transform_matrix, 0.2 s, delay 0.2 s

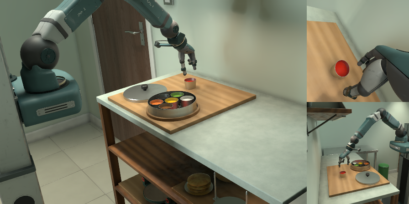R 703 208 117, 5 -12 -99, 89 46 -1, 45, tips 15 6 124, 15 89 125, 6 44 74. Camera -67 -1126 606, 37 85 -38, 90 -43 -10
matrix: -0.456 0.888 0.051 0.703 0.880 0.459 -0.122 0.208 -0.132 -0.011 -0.991 0.117; gripper: 0.045; thumb: 0.015 0.006 0.124; index: 0.015 0.089 0.125; middle: 0.006 0.044 0.074

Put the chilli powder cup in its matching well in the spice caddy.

matrix: -0.425 0.904 0.040 0.719 0.901 0.427 -0.080 0.232 -0.090 0.001 -0.996 0.098; gripper: 0.046; thumb: 0.015 0.005 0.124
